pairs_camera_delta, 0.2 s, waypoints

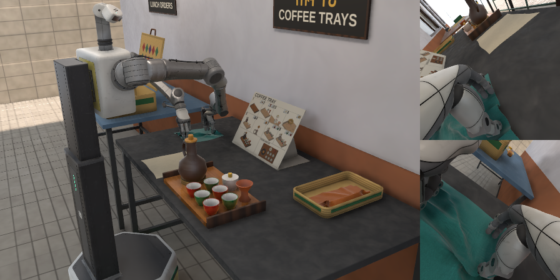R -3 -59 2422, 6 94 34, -37 -29 88, 59, tips 12 11 134, 26 86 136, 7 87 135, -11 44 71. L -155 -30 2366, 5 94 35, -37 -31 88, 55, tips 13 -15 134, 25 -87 135, 7 -87 135, -11 -44 71. Base. Camera 828, -4 -93 -36

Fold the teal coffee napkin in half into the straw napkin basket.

R: position x=-3 y=+0 z=+6 rotation rx=-0.7 ry=+0.2 rz=-0.1 grip=-3 thumb thumb_x=+0 thumb_y=+3 thumb_z=+0 index index_x=+0 index_y=+1 index_z=+0 middle middle_x=+0 middle_y=+0 middle_z=+0 | L: position x=+0 y=+1 z=+1 rotation rx=-0.1 ry=+0.0 rz=+0.0 grip=+3 thumb thumb_x=+0 thumb_y=+2 thumb_z=+0 index index_x=+0 index_y=+0 index_z=+0 middle middle_x=+0 middle_y=+0 middle_z=+0 ring ring_x=+0 ring_y=+0 ring_z=+0 | base forward=+0 left=+0 turn_left=+0.0
